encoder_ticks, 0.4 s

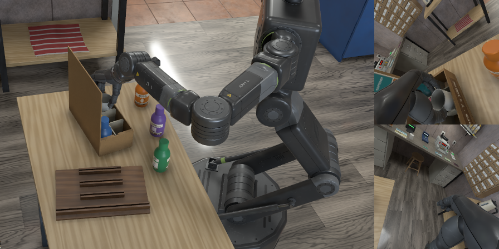R joints 118 19 -79 86 -102 96 -115, 517 -31 382, 0 0 -100, 100 0 0, 96, tips 15 -12 123, 21 106 124, 4 106 125, -13 107 122, -28 104 102. L joints 85 63 -88 107 71 -50 6, 516 263 91, 11 14 -98, -77 64 0, 41, tips 15 -17 124, 24 -73 125, 7 -73 125, -10 -41 58, -22 -41 53. Torso joints 274. Base. Camera 238 1414 1117, 1 -73 -68, -98 -14 14
3388,2264,1153,3024,884,3144,738,96,15,-12,123,21,106,124,4,106,125,-13,107,122,-28,104,102,3014,2768,1048,3265,2854,1478,2116,41,15,-17,124,24,-73,125,7,-73,125,-10,-41,58,-22,-41,53,274,0,0,2048

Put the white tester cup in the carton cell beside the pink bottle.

3388,2264,1153,3023,884,3144,737,96,15,-12,123,21,106,124,4,106,125,-13,107,122,-28,104,102,3010,2769,1047,3265,2852,1482,2115,45,15,-14,125,24,-76,125,7,-76,126,-10,-41,59,-21,-40,53,274,0,0,2048
